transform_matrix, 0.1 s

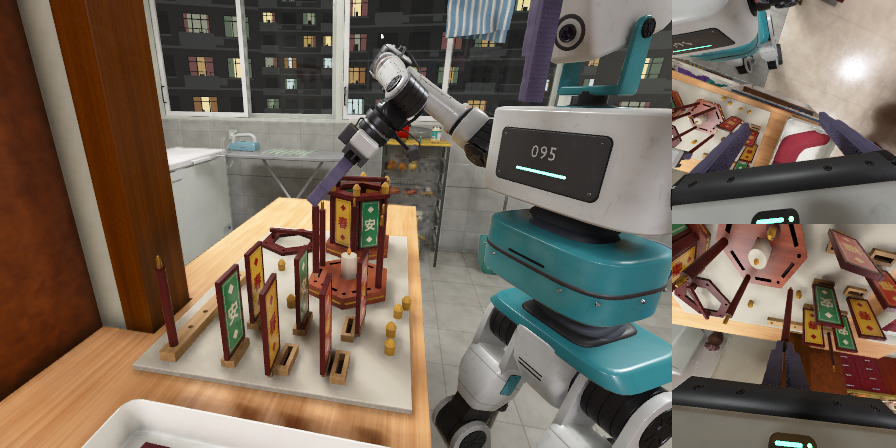R 483 -215 255, 59 -28 -76, 43 90 0, 6. L 330 200 455, 0 0 -100, 0 100 0, 128. Base. Camera 645 440 442, -28 -90 -34, -95 30 1
right matrix: -0.687 0.426 0.589 0.483 0.325 0.905 -0.276 -0.215 -0.650 0.002 -0.760 0.255; gripper: 0.006
left matrix: -1.000 -0.001 -0.001 0.330 -0.001 1.000 -0.001 0.200 0.001 -0.001 -1.000 0.455; gripper: 0.128
base: 0.000 0.000 0.000

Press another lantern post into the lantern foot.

right matrix: -0.681 0.456 0.573 0.446 0.347 0.890 -0.296 -0.191 -0.645 -0.003 -0.764 0.251; gripper: 0.000
left matrix: -1.000 -0.001 0.000 0.330 -0.001 1.000 -0.001 0.200 0.000 -0.001 -1.000 0.455
